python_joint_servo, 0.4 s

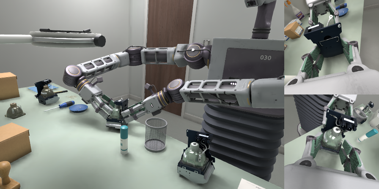R joints 32 86 -40 83 138 -100 -118, 431 -490 72, -21 78 -59, 93 35 12, 62. L joints 88 -10 -103 94 -149 40 63, 400 -404 66, 35 -78 -52, -93 -34 -12, 65. Torso joints 317. Camera 982 39 397, -79 -52 -31, -56 83 3
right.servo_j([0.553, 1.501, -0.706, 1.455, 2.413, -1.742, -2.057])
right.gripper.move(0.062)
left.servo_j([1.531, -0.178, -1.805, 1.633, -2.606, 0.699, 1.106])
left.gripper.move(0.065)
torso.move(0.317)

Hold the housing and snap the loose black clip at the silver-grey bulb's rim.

right.servo_j([0.552, 1.504, -0.705, 1.461, 2.418, -1.740, -2.055])
right.gripper.move(0.052)
left.servo_j([1.533, -0.181, -1.806, 1.628, -2.595, 0.697, 1.102])
left.gripper.move(0.055)
